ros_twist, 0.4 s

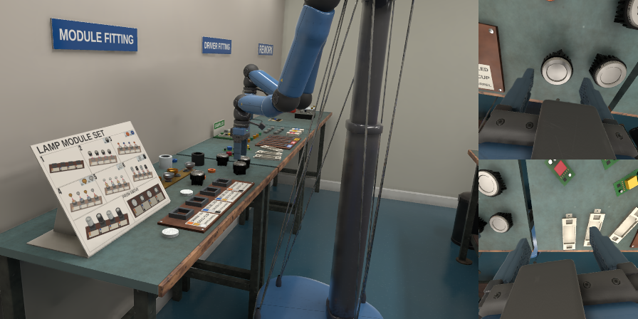R 357 -431 1003, 0 0 -100, 0 -100 0, 94. L 356 -159 885, 0 1 -100, -18 -98 -1, 74. Base. Camera 134 1548 1314, 13 -96 -25, -99 -14 4

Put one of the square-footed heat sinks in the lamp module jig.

right_twist: {linear: {x: 0.000, y: 0.000, z: 0.000}, angular: {x: 0.00, y: 0.00, z: 0.00}}
right_gripper: {position: 0.094}
left_twist: {linear: {x: -0.001, y: 0.000, z: -0.006}, angular: {x: 0.00, y: 0.00, z: 0.00}}
left_gripper: {position: 0.074}
cmd_vel: {linear: {x: 0.000, y: 0.000}, angular: {z: 0.000}}
